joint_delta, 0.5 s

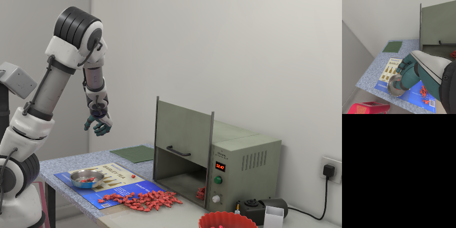R joints 24 22 76 131 47 0 -9, 564 324 277, -41 58 -71, 90 40 -19, 28, tips 15 25 124, 21 68 125, 4 68 125, -12 69 122. Camera 287 -1230 693, 36 91 -21, 93 -35 6

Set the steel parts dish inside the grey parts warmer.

R193481325543581216434499t500500500i500500500m500500500r500500500
